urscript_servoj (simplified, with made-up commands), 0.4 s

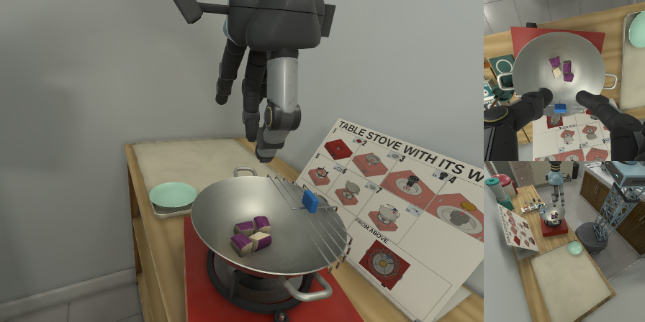R joints 24 49 51 117 -57 38 -35, 627 181 316, 4 10 -99, -14 99 9, 32, tips 0 -29 176, 30 124 157, 0 27 178, -30 125 157. Torso joints 756. Base. Camera 558 -128 415, 15 90 -41, 99 -11 12
servoj([0.4271, 0.8489, 0.8942, 2.0415, -0.9865, 0.6610, -0.6130])
rq_move(201)
set_thumb([0.000, -0.029, 0.176])
set_index([0.030, 0.124, 0.157])
set_middle([0.000, 0.027, 0.178])
set_ring([-0.030, 0.125, 0.157])
set_torso([0.756])
set_base([0.000, 0.000, 0.0000])

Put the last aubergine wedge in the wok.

servoj([0.3697, 0.8089, 0.9032, 2.0145, -0.9265, 0.7955, -0.6030])
rq_move(200)
set_middle([0.000, 0.026, 0.178])
set_ring([-0.030, 0.124, 0.158])
set_base([0.000, 0.000, 0.0002])
